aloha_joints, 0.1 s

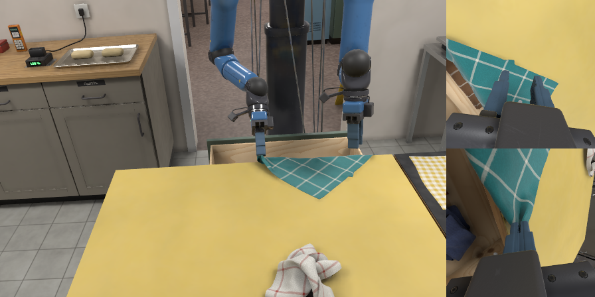R joints -22 -27 120 -22 -49 -60, 417 -146 835, 75 0 -67, 67 0 75, 2. L joints -15 9 113 -5 -106 74, 513 119 914, 28 1 -96, 84 -49 24, 34. Torso joints 680. Base. Camera 1492 -210 1547, -84 -4 -54, -1 100 -7
[-0.264, 0.159, 1.970, -0.091, -1.853, 1.285, 0.37, -0.389, -0.479, 2.101, -0.385, -0.857, -1.050, 0.02, 0.680, 0.000, 0.000, 0.000]

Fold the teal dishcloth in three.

[-0.316, 0.252, 1.823, -0.101, -1.864, 1.266, 0.35, -0.388, -0.479, 2.100, -0.383, -0.857, -1.052, 0.03, 0.680, 0.000, 0.000, 0.000]
